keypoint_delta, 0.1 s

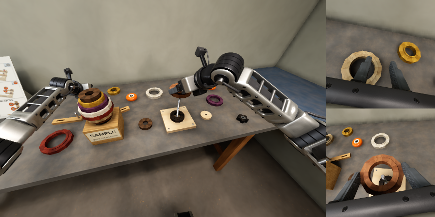R 75 260 403, -39 66 64, 86 0 52, 90. L -430 383 554, -12 66 75, 99 0 16, 40. Base. Head -6 43. Camera 460, 0 68 73, 100 0 0

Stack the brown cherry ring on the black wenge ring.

R500529500511500506489500494 L502520499498500501498500500 B500500500
